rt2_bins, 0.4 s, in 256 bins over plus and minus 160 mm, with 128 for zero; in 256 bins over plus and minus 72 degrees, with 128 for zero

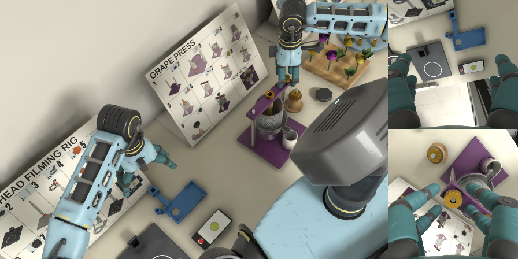R 472 -242 210, 0 0 -100, -84 54 0, 35, tips 18 -26 131, 19 25 131, -19 26 132, -19 -25 131. L 401 255 253, 0 0 -100, 0 -100 0, 112, tips 19 66 131, 19 -66 131, -19 -66 131, -19 66 131. Base. Camera -52 271 1014, 53 -20 -82, -51 -85 -13

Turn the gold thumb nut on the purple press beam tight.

0 127 134 127 128 128 177 176 128 128 128 128 128 128 128 127 128 128 128 128 128 128 128 128 128 128 0 128 128 128 128 128 128 128 128 128 128 128 128 128 128 128
